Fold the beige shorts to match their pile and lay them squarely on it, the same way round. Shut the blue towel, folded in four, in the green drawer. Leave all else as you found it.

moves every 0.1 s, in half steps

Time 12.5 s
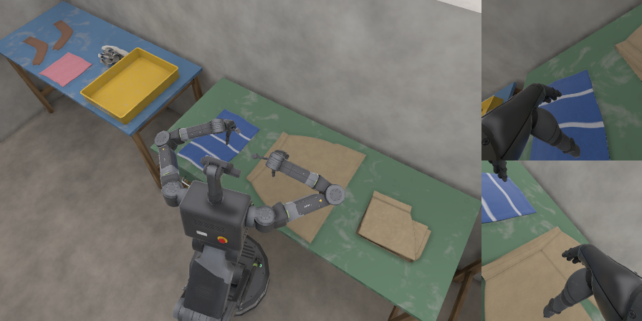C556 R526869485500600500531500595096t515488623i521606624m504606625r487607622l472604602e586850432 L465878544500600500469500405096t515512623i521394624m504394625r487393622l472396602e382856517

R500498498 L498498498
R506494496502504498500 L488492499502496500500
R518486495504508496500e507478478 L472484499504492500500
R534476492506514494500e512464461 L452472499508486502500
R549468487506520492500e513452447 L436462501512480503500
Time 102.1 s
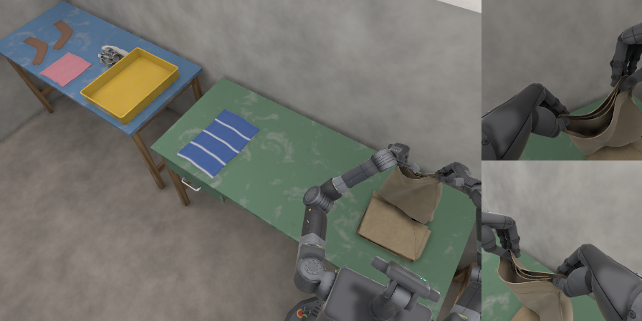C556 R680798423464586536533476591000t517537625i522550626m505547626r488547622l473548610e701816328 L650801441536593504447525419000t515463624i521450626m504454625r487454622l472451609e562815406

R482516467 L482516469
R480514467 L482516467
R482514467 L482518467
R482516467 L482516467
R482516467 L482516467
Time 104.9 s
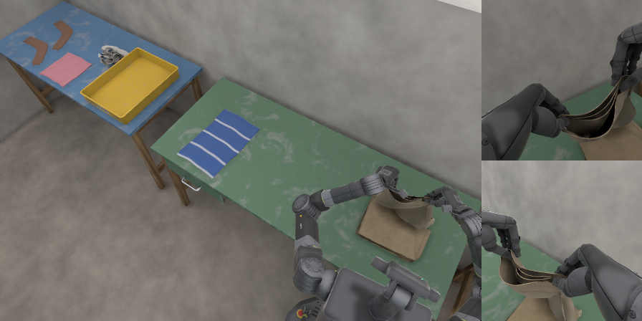C556 R669809404463586536533476591000t517537625i522550626m505547626r488547622l473548610e705830315 L639812422536593504446524420000t515463624i521450626m504454625r487454622l472451609e552828404

R489498479 L487498479
R485498475 L485500475
R483498473 L483500471
R483500473 L483502473
R487510479 L487510479498500500500
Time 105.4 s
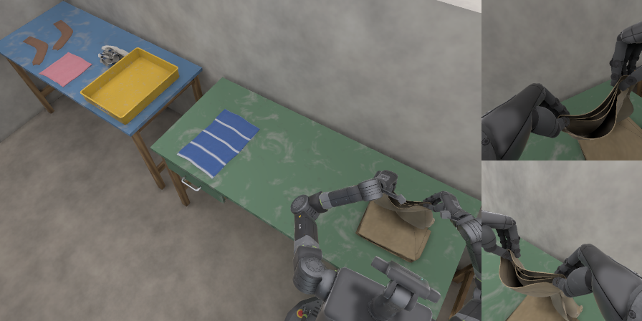C556 R666809399463586536533476591000t517537625i522550626m505547626r488547622l473548610e706831313 L636812416536593504446524420000t515463624i521450626m504454625r487454622l472451609e550829404

R493520486498500502500 L493522486498500502500
R496528492 L494528492498500502500
R496530492496500502500 L496530492498500502500
R496530492 L494530492496500502500
R494528492 L494530492
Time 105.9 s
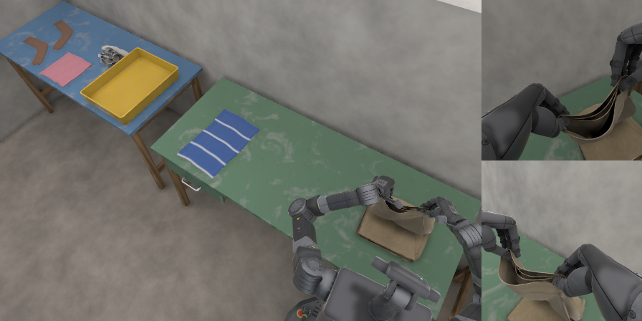C556 R665815397463586535533478592000t517537625i522551626m505547626r488547622l473548610e706835310 L635818414535594502446522419000t515463624i521450626m504454625r487454622l472451609e548833402

R494528492498500500500 L494530492498500502500
R493528490 L495528488
R493526486498500502500e503510480 L491526485
R491526484498500502500 L489526483498500502500
R491524484 L489526483
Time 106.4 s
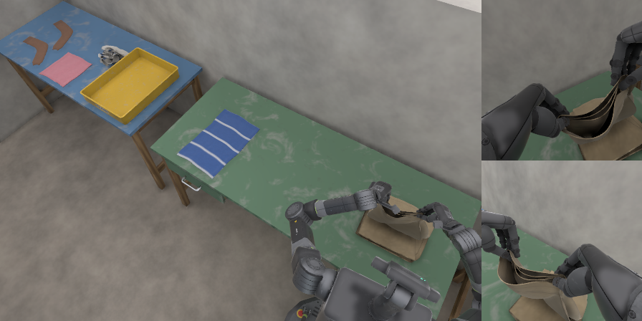C556 R664823394462586533534480592000t517537625i522551626m505547626r488547622l473548610e706839305 L633826411534594501445520419000t515463624i521450626m504454625r487454622l472451609e545838400

R489524483498498500500 L491526484
R491524484 L491524484498500500500
R491524484498500500500 L491524482
R491526484 L491526482498500502500e482510493
R489526483498500502500 L491526484e482510493
